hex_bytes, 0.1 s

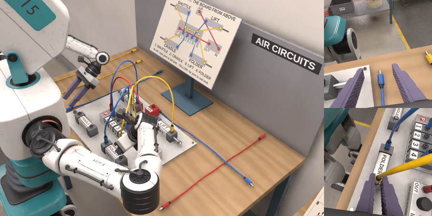R -152 901 839, -41 84 36, 66 0 75, 13. L -439 953 1200, -64 63 -45, -57 0 82, 62. Base. Camera 1000, 0 64 77, 100 0 0

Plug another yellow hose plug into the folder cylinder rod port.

7E77FC8218097EC7F6FCF800800800800800800847800800800
